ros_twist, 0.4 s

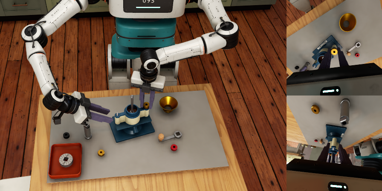R 476 -172 140, -22 72 -66, -96 -30 0, 36. L 424 -9 150, 0 0 -100, 26 97 0, 26. Base. Camera 1342 -95 1254, -66 5 -75, 4 100 3

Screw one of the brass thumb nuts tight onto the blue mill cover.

right_twist: {linear: {x: 0.000, y: 0.000, z: 0.000}, angular: {x: 0.00, y: 0.00, z: 0.00}}
right_gripper: {position: 0.036}
left_twist: {linear: {x: -0.001, y: -0.001, z: 0.000}, angular: {x: 0.00, y: 0.00, z: -1.99}}
left_gripper: {position: 0.001}
cmd_vel: {linear: {x: 0.000, y: 0.000}, angular: {z: 0.000}}
